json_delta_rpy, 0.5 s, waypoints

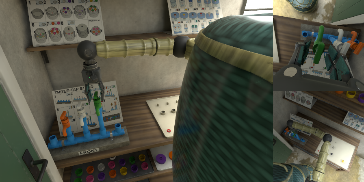R 580 318 333, 0 0 -100, 22 97 0, 52. Base. Camera -123 317 722, 84 -26 -48, -31 -95 -4

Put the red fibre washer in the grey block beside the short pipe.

{"arm": {"position": {"x": -8.9, "y": -79.0, "z": 22.8}, "rotation": {"roll": 0.0, "pitch": 0.3, "yaw": -8.3}, "grip": 0.34}}
